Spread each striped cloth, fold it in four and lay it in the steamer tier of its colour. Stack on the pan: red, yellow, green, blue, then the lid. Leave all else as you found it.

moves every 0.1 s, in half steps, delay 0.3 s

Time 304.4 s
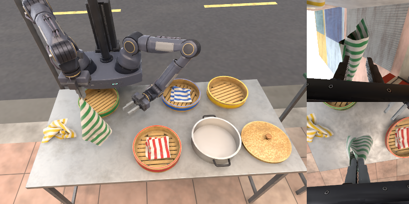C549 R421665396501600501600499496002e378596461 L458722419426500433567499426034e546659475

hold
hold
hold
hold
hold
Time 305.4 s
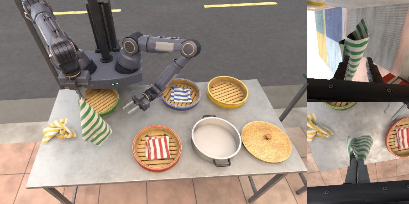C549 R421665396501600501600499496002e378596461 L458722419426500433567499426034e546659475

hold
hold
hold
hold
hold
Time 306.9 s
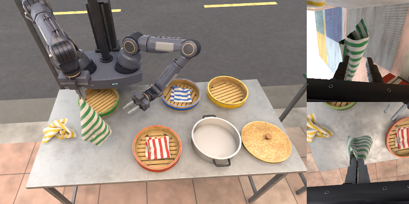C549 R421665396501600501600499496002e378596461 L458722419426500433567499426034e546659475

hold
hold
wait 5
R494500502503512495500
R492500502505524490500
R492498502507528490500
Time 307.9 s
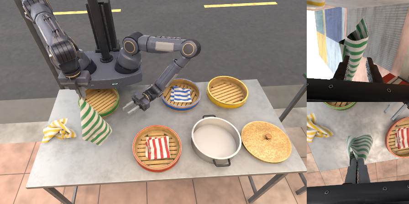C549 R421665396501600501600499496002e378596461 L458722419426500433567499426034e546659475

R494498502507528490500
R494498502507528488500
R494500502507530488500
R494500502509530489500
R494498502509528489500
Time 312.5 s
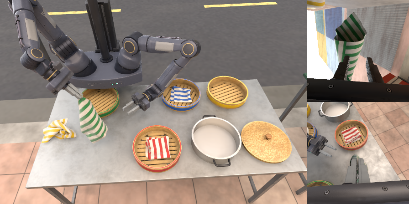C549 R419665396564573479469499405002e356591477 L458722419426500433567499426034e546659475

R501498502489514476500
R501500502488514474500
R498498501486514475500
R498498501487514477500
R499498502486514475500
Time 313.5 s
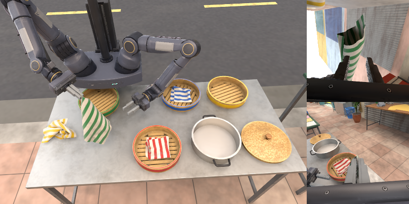C549 R419665396578530446443499418002e348592477 L458722419426500433567499426034e546659475

R499498502
hold
hold
hold
hold
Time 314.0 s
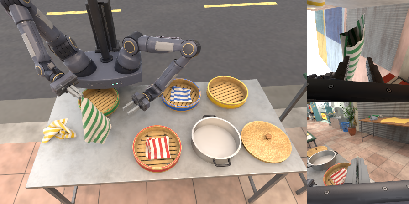C549 R419665396578521441439500421002e349593475 L458722419426500433567499426034e546659475

hold
R499498502500502500500
hold
R499500502500500500500
hold
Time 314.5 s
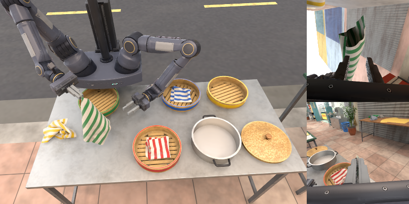C549 R419665396578521441439500421002e349593475 L458722419426500433567499426034e546659475

hold
hold
hold
hold
hold
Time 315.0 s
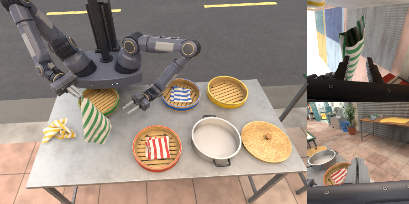C549 R419665396578521440439500421002e349593475 L458722419426500433567499426034e546659475

hold
hold
hold
hold
hold
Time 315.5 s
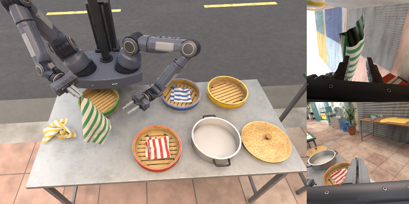C549 R419665396578521440439500421002e349593475 L458722419426500433567499426034e546659475

hold
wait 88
R503498489500504500500 L495496497500490500500
R507498473500510500500 L489494491500480500500
R509498468500512500500 L488494487500478500500
R508498469500512500500 L487494485500478500500
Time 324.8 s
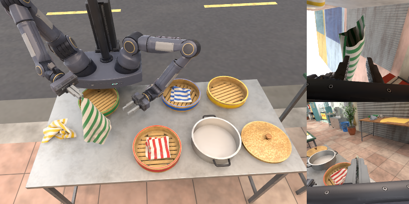C549 R419665396577521440439500421002e350593475 L458722419427500432568499427034e547660475

R508498471500510500500 L487494483500476500500
R508498469500510500500 L487494483500476500500
R508498469500512500500 L486494481500476500500
R508498469498512501500 L488496481500478500500
R508498471498512501500 L488496481498478501500
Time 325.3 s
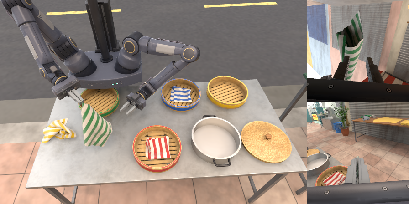C549 R422665386571521433431500427002e354594470 L455720415443500418582500443034e547671474

R508498469499510498500 L486496479498478501500
R506500469499510498500 L485496477500478500500
R508498469500512500500 L485496475500476500500
R510498470500512500500 L486496473500476500500
R508498471500510500500 L486496473500478500500
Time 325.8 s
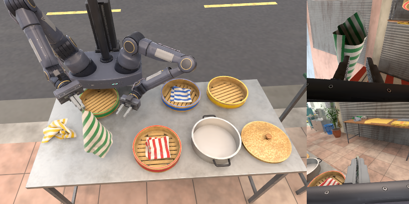C549 R425665377564521426424500435002e360595465 L451719409462499408592500462034e542685467

R508498469500510500500 L485496469500478500500e458552469
R508498471500512500500 L484496467500476500500
R508498471500512500500 L484498467500476500500
R508498471500510500500 L484498465499478498500
R508500469500510500500e562506497 L484498461500478500500
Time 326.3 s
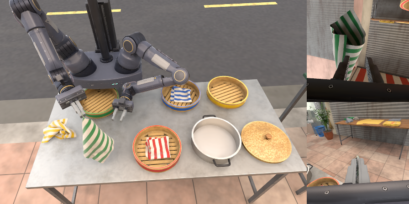C549 R427665368556521420418500443002e368596461 L448719400483500401599500483034e531699457

R506500471500510500500e586504508 L486498465498478501500
R506496486498508501500e561504509 L490498480
R501496498e524502503 L496498495500496500500
Re506502498
L499498502
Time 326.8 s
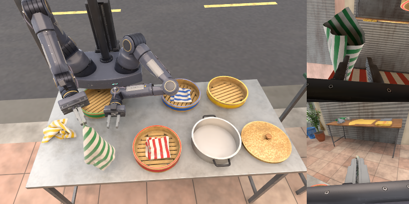C549 R430665360548522415413500450002e382597462 L444719390504499400600499504034e518707449

hold
R499498502
hold
hold
hold
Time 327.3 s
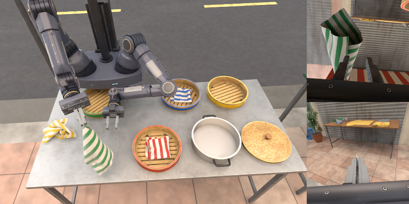C549 R430665359547521415413500452002e383597462 L443719390504500400600499504034e518707449

hold
hold
hold
hold
hold
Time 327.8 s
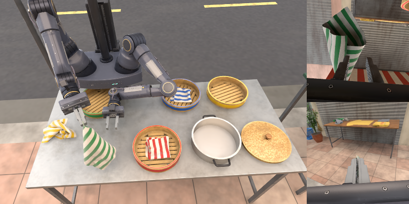C549 R430665359547521415413500451002e383597462 L443719390504500400600499504034e518707449

hold
hold
hold
hold
hold
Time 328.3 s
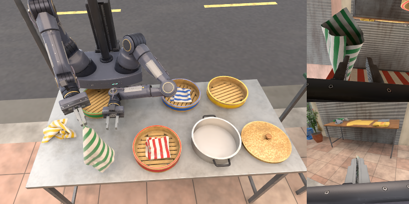C549 R430665359547521415413500451002e383597462 L443719390504500400600499504034e518707449

hold
hold
hold
hold
hold
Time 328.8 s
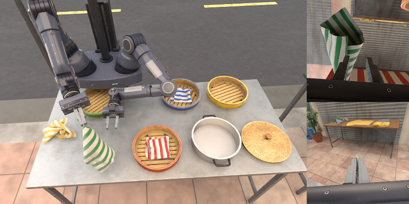C549 R430665359547521415413500451002e383597462 L443719390504500400600499504034e518707449

hold
hold
hold
hold
hold
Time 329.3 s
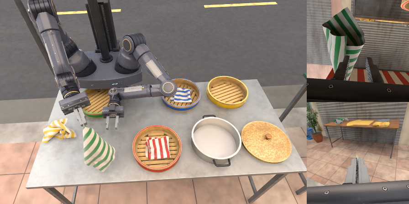C549 R430665359547521415413500451002e383597462 L443719390504500400600499504034e518707449

hold
hold
hold
hold
hold
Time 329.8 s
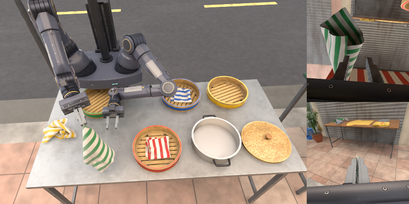C549 R430665359547521415413500451002e383597462 L443719390504500400600499504034e518707449

hold
hold
hold
hold
hold
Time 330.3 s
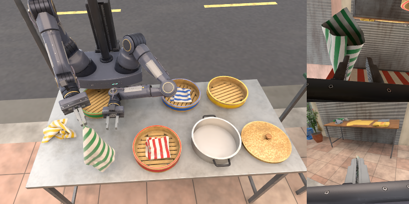C549 R430665359547521415413500451002e383597462 L443719390504500400600499504034e518707449

hold
hold
hold
hold
hold
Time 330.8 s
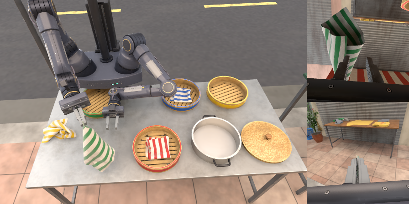C549 R430665359547521415413500451002e383597462 L443719390504500400600499504034e518707449

hold
hold
hold
hold
hold
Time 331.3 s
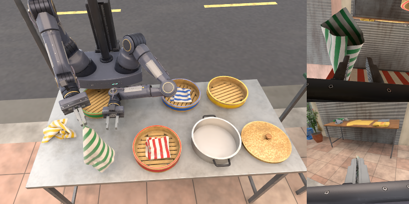C549 R430665359547521415413500451002e383597462 L443719390504500400600499504034e518707449

hold
hold
hold
hold
hold
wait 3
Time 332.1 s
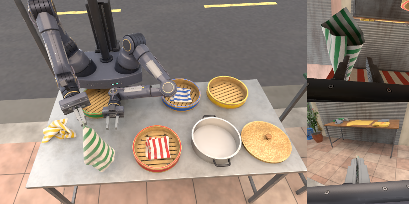C549 R430665359547521415413500451002e383597462 L443719390504500400600499504034e518707449

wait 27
R492492509499496498500 L505500511498510501500
R484486515499494498500 L509502518495520504500
R481486520500494500500 L511502522495524504500
R483486520500494500500 L508502521495526504503
R484486517500494500500 L508502521495526504500
R484486517500494500500 L507502519495524504500
R482488518500494500500 L505502517495524504500
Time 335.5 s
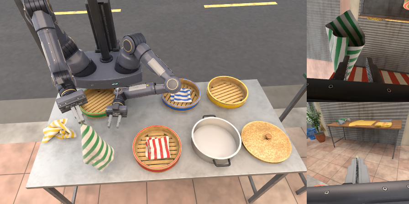C549 R427663362551521416415500448002e376595464 L446719393490497401599501490034e528701455

R485488519500494500500 L503502516495524504504
R485488519500494500500 L500500515495524504500
R484488517500494500500 L500500515495524504500e523474522
R486490517500494500500 L500500513494524502500
R487490518500494500500 L499500511494524502500
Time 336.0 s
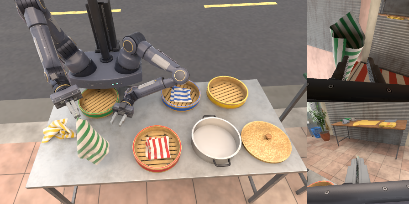C549 R423660367555521420418500443002e368593467 L447720398467491406594504467038e537691461

R487488518498494501500 L496498509495524504500
R489492518500494500500 L494498508495524504503
R489492520499494498500 L495498506495524504500
R489492520499494498500 L493496506495524504500
R489490518500494500500 L492496507495524504500
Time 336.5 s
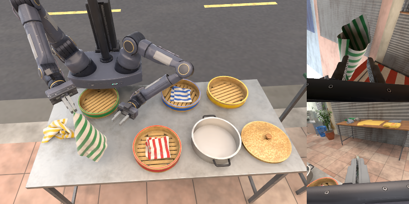C549 R419657371560521423421500439002e361592471 L447720400447485416584505446038e541684464

R489492518500494500500 L489496505495524504500
R489492520500494500500 L488496503495526504500
R491492519500494500500 L487496504495526504500
R491492519500494500500 L487496504495524504500
R491494519500492500500 L484496503495524504500
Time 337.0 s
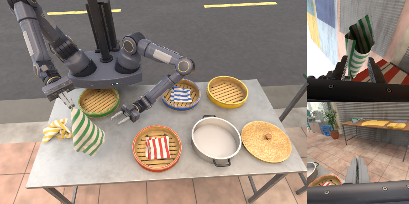C549 R417655376564521426424500434002e356591475 L445720402430479432569504428041e539678461

R491492519 L484494503495524504500
R491494519500494500500 L482494501494524502500
R493494519500492500500 L482494501495522504500
R493494519499494498500 L481494499495522504500
R493494519499494498500 L479494498495524504500
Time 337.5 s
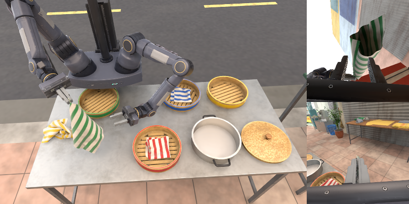C549 R414654380568521430428500430002e352591478 L441719402417474451550503413041e535675454

R493496519498494501500 L479494498495522504500
R495498512 L485496500496514501500
L496498501
L500498500500500500500
hold
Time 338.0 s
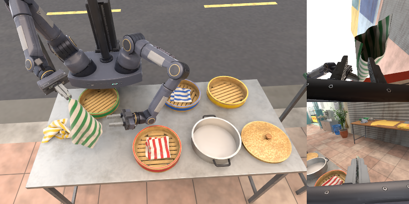C549 R413653385572520434432500426002e350591481 L436718401409469471530500405041e528675447

hold
hold
hold
L501500502
hold
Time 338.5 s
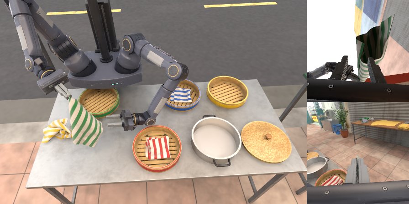C549 R413653385572520434432500426002e350591481 L436718401409470472530499404041e528675447

hold
hold
hold
hold
hold
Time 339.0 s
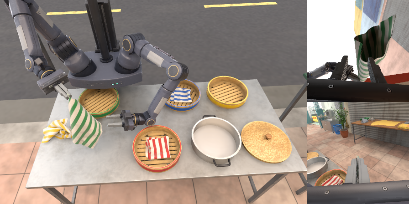C549 R413653385572520434432500426002e350591481 L436718401409470472530499405041e528675447

hold
hold
hold
hold
hold
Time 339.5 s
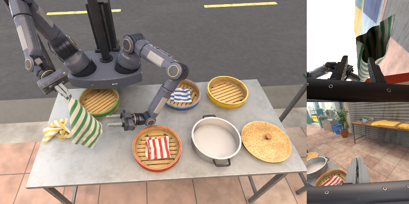C549 R413653385572520434432500426002e350591481 L436718401409470472530499405041e528675447

hold
L484494496
L469490492
R499498502 L462488490
L462488490
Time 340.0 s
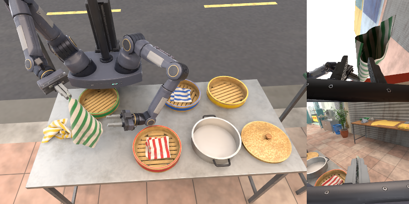C549 R413653385572520434432500426002e350591481 L436718401409470472530499405041e528675447

L462488490
L462488492501500502500
L464490492
L464488490
L464488490
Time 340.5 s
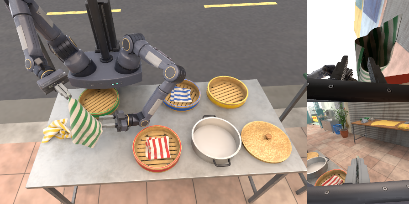C549 R413653385572520434432500426002e350591481 L425715398409469472530500404041e523676442

L464486492
L464486492
L469488492
L480492495
hold
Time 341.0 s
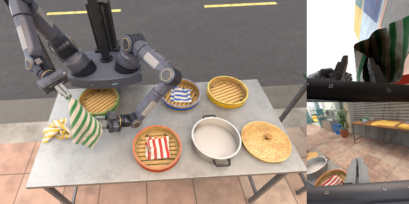C549 R413653385572520434432500426002e350591481 L415712395409469472530500404041e518676438

hold
L501498502
hold
hold
hold
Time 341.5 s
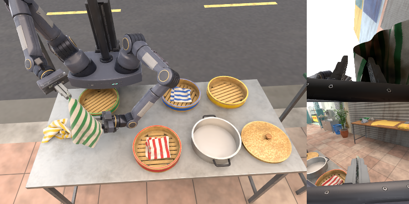C549 R413653385572520434432500426002e350591481 L412711393409469472530500405041e516677438

hold
hold
hold
hold
hold
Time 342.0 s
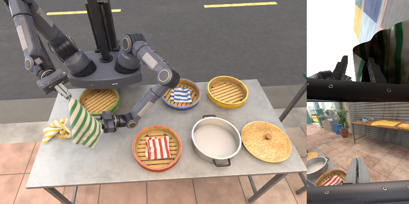C549 R413653385572520434432500426002e350591481 L412711393409469472530500405041e516677438

hold
hold
hold
hold
hold
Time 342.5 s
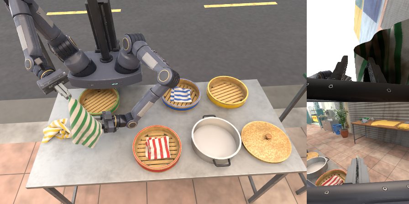C549 R413653385572520434432500426002e350591481 L412711393409469472530500405041e516677438

L494498500500500500493
L491500498500500500483
L493500498
L499498496500498500471
L503498495
L503498495
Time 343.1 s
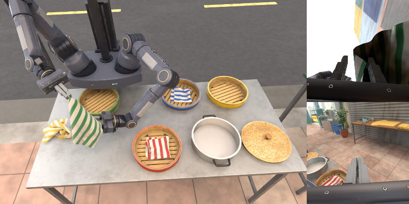C549 R413653385572520434432500426002e350591481 L411711393409469472530500404041e515677437

hold
hold
L501500502500500500494
L501500502500500500494
L501498502500500500495
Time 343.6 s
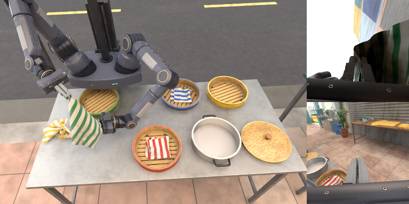C549 R413653385572520434432500426002e350591481 L411711392410469471530500405012e515677437

hold
hold
hold
hold
hold
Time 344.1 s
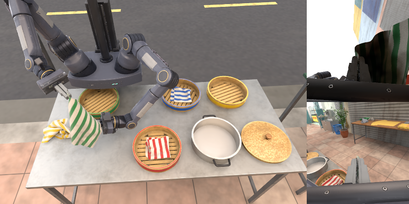C549 R413653385572520434432500426002e350591481 L411711392410469471530500405002e515677437

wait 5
R499500502502500499500 L499500502499500498500
R494504495510506497500 L493500510500502492500
R490510488517514493500 L489500518502502485500
R488514489519516493500 L488500522503502482500
R488514489519516494500 L490502524503502482500
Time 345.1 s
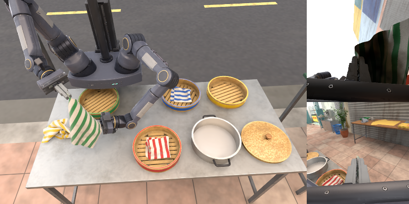C549 R412653384571522433431503428002e350591481 L410711392409471472530500405002e515676437

R489514491521518494500 L492502523504502484500
R488516493521518492500 L494500523505502482500
R486516496521518492500 L495500524505502482500
R484516496521518492500 L495500524503502482500
R485516498521518492500 L497500526503502482500
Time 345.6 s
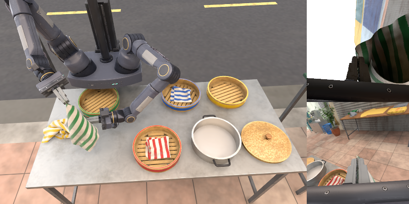C549 R409657381562530427421520442002e350591481 L408712398405488472528499404002e517666438

R485516500521516492500 L500498527503502482500
R486518502521518492500 L504498528503502482500
R484518503519518493500 L508500527503502482500
R487518504519518493500 L510500528503502482500
R487518504521518492500 L510498528503502482500
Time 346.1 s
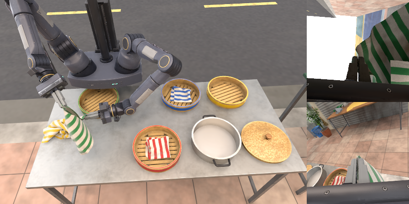C549 R405663380552541425415536461002e350591481 L408712405404505473527497404002e518655440

R487520504521518494500 L512498528503502482500
R487518504521518494500 L512498528503502482500
R487518506519516493500 L514496525503502482500
R486518508519518493500 L515496525503502482500
R489520512521518492500 L518494526503502482500
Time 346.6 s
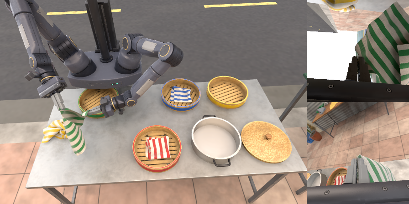C549 R401668380542552426413548484002e349591481 L411712412406522475525496403002e518644444

R489518514521518492500e474510491 L522494525504502484500
R487518514521518492500 L523492522503502482500
R488518516521518492500 L523492522505502482500
R491518519519516493500 L523492522505502482500
R493518519519518493500 L525492520503502482500
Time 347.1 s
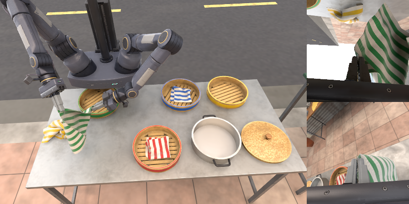C549 R398674383534563430417555509002e345593480 L417710418410538477523496403002e517629451

R493516521519518494500 L522490519503502482500
R493516521521518494500 L524490518503502482500
R492516521521518494500 L524490518504502484500
R493516525519518494500 L523490516504502484500
R493516527519518494500 L525490516503502482500
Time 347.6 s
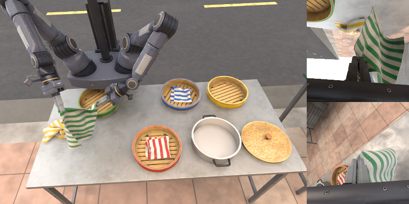C549 R396679388528574438424556533002e344593480 L423708423418554480521496402002e511614461

R493516527519518494500 L525490516503502482500
R493514527521518494500 L525488514503502482500
R496512528521518494500 L523488514503502482500
R496512528520518496500 L523488514505502482500
R496510530520516496500 L524486512505502482500
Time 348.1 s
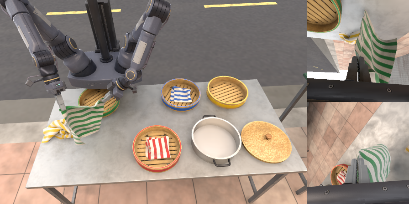C549 R394683394522583449435552556002e344593480 L431706427427567483519496402002e503603471

R497510532520516496500 L524486510503502482500
R497510534520518496500 L524486512503502482500
R499510534520518496500 L524484512503502482500
R499508534520518496500 L522484510503502482500
R500506535520518498500 L521484508503502482500
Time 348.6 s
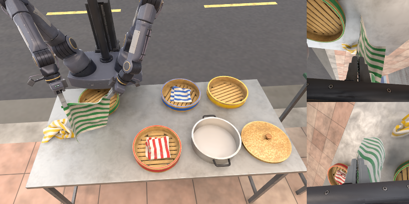C549 R393687402518591462448542574002e344593480 L437702430439579487517497401002e496595481

R498504536520516498500 L519484509505502482500
R500502537520516498500 L519482509505502482500
R500500537520516498500 L517482510503502482500
R500498537520516498500 L517484508503502482500
R500498537521516500500 L517484508503502482500
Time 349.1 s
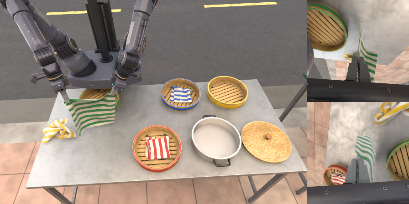C549 R393689412516596477462527589002e344593480 L443698432453588492515498401002e493592489

R500500537521516500500 L515482508503502482500
R501500539521516500500 L514482506503502482500
R502498541521514500500 L514482506503502482500
R503498539519514501500 L512482507504502484500
R501498525513510500500 L507488504504500491500
